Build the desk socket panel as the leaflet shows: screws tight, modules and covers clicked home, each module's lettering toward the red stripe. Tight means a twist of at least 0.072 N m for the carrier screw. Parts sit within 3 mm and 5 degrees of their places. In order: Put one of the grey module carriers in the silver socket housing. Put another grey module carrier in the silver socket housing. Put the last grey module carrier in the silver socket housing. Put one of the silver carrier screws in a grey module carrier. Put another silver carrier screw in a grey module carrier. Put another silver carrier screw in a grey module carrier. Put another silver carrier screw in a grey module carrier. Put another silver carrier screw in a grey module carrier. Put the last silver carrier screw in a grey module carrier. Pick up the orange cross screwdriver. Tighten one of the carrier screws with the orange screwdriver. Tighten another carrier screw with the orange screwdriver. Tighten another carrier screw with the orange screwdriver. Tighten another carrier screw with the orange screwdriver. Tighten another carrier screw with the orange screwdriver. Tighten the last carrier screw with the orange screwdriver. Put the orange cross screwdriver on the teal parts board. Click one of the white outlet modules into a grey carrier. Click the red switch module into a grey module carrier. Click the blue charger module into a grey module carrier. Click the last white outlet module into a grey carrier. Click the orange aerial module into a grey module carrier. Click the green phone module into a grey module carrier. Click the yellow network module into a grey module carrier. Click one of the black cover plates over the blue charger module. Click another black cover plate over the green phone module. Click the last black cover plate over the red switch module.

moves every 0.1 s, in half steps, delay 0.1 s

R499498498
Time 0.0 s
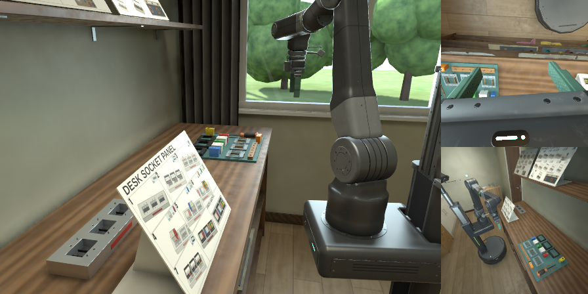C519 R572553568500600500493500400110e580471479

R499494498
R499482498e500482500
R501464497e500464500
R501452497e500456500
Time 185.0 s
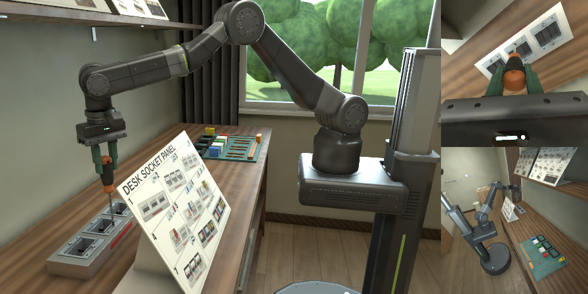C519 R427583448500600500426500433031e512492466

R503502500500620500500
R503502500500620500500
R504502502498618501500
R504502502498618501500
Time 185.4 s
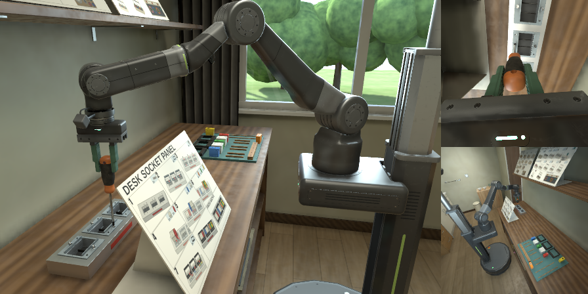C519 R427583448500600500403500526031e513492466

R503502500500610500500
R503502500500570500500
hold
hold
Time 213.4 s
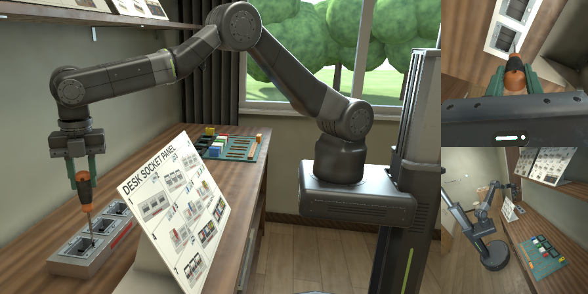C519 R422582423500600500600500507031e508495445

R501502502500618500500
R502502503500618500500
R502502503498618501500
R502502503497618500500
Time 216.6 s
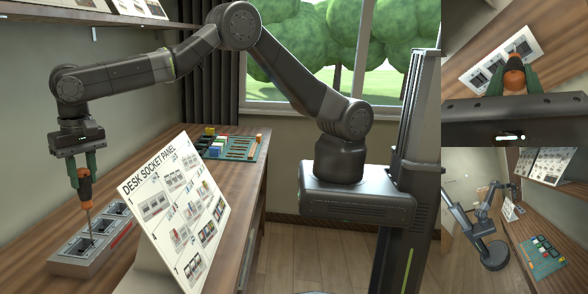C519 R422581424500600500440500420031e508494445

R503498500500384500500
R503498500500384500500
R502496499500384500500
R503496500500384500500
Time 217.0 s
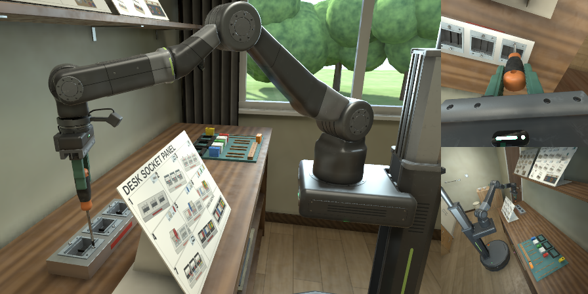C519 R422581424500600500525500403031e508495445

R503498500501382502500
R504498502501382502500
R503496500500384500500
R503496500500384500500
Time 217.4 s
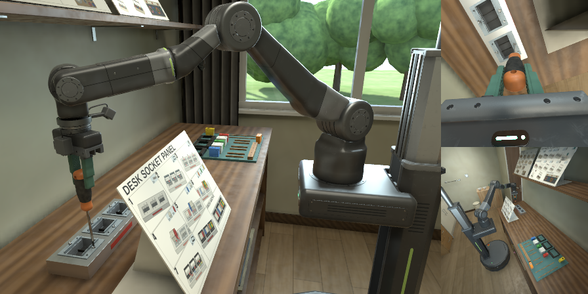C519 R422581423500600500591500459031e508495445

R504498502500384500500
R504498502500384500500
R504498502498382501500
R504498502498390501500
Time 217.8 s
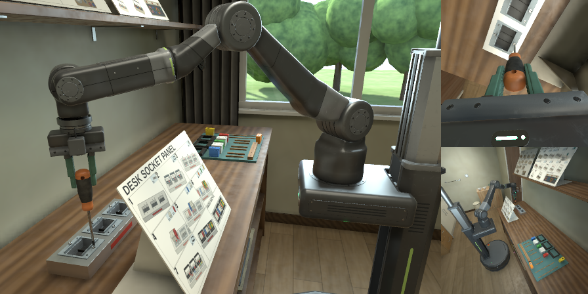C519 R422581423500600500590500544031e508495445

R504502502500432500500
R501510502500484500500
R501508502500546500500
R503502500500594500500
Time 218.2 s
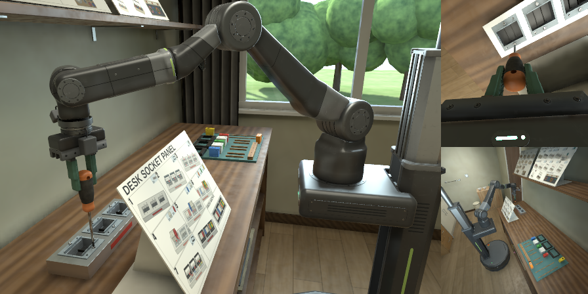C519 R422583423500600500557500582031e508495445

R503502500500614500500
R501502502499618498500
R501502502499618498500
R501502502499618498500
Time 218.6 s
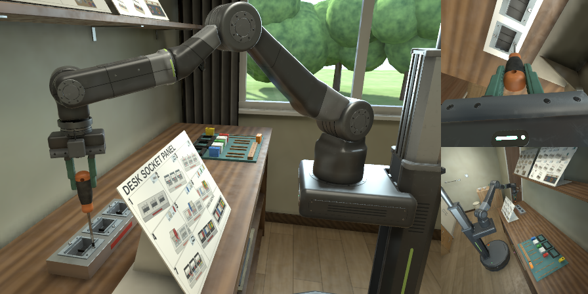C519 R422583423500600500598500518031e508495445

R504502502500620500500
R504502502500620500500
R502502503499618498500
R502502503497618500500
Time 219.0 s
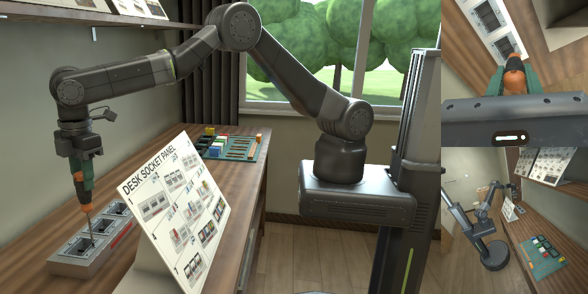C519 R422583423499600501576501435031e508495444

R502502503497620500500
R503502500500620500500
R503502500500618500500
R504502502498618501500
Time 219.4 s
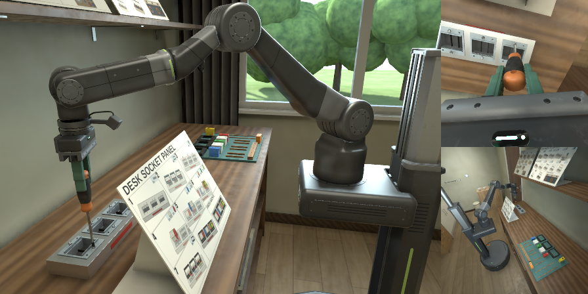C519 R422583424500600500497500400031e508495445

R504502502498618501500
R502502503497620500500
R503502500498620501500
R503502500498618501500
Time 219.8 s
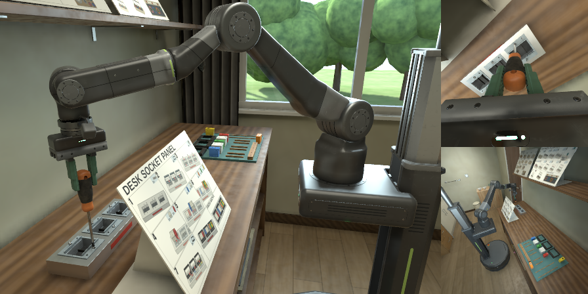C519 R422583424500600500421500439031e508495445

R503500500498618501500
R503500500498618501500
R503500500498618501500
R503500500500610500500
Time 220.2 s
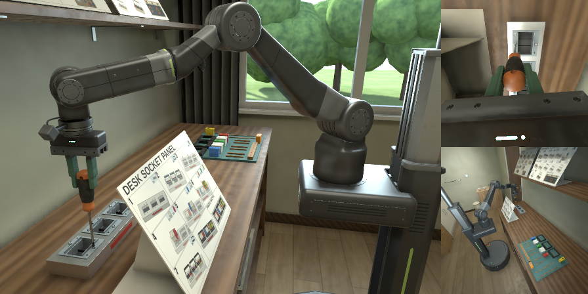C519 R422583424500600500406500533031e508495445

R503500500500570500500
R503500500501526502500
hold
hold
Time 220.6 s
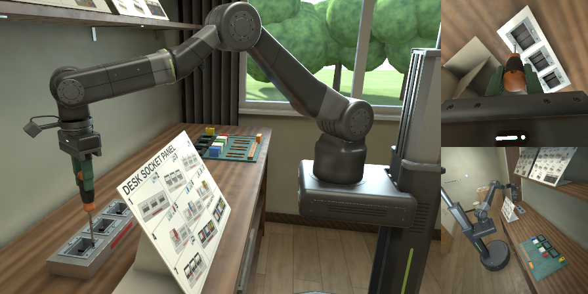C519 R422583424500600500427500569031e508495445

R502494503
R502490503498492501500
R502488503498450501500
R502494503500406500500
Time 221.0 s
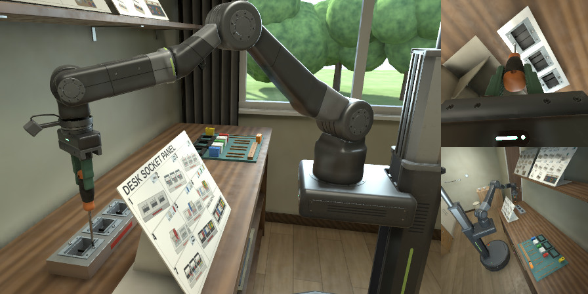C519 R422582424500600500423500563031e508494445

R501498502500388500500
R501498502500384500500
R501496502501384502500
R501496502500384500500
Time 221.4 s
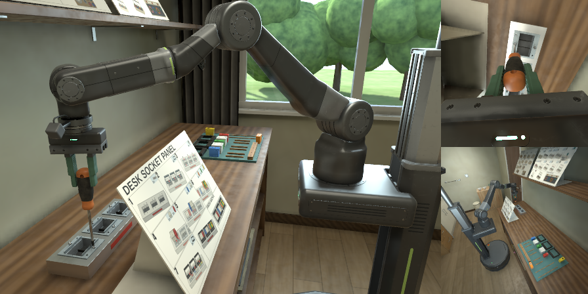C519 R422582424500600500401500484031e508494445

R501498502500384500500
R501498502500384500500
R501496502500382500500
R502496499500382500500
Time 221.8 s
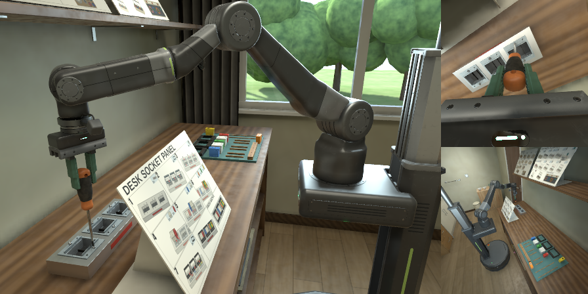C519 R422582424500600500450500414031e508495445

R502498499500384500500
R502498499500384500500
R503498500500384500500
R503496500500382500500
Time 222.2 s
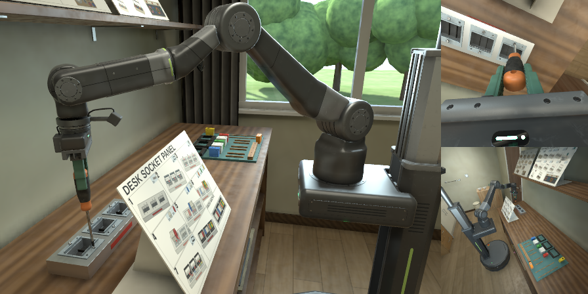C519 R422582423500600500545500411031e508495445

R503496500498382501500
R504498502498384501500
R504498502501384502500
R503496500501384502500
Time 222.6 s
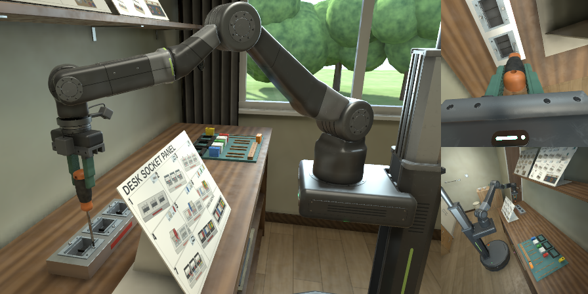C519 R422582423500600500598500479031e508495445

R504496499500384500500
R504498502500384500500
R504498502500382500500
R504498502500390500500
